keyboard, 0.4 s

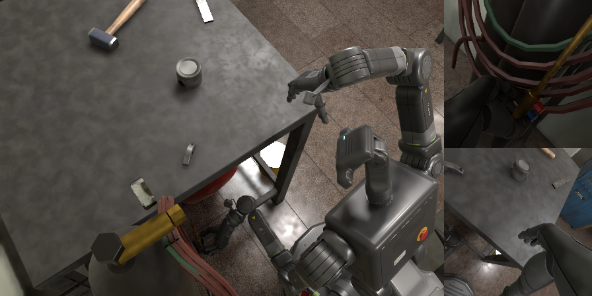R 213 917 560, 16 97 -18, -64 24 73, 96, tips 15 -12 123, 21 106 124, 4 106 125, -13 107 122, -28 104 102. L -99 1516 355, -88 46 -5, -4 2 100, 16, tips 15 -35 125, 23 -67 124, 3 -65 123, -12 -79 121, -28 -85 109. Camera 2019, -1 90 44, 100 1 0

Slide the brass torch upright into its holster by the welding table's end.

L> x13 middle -1 -20 2
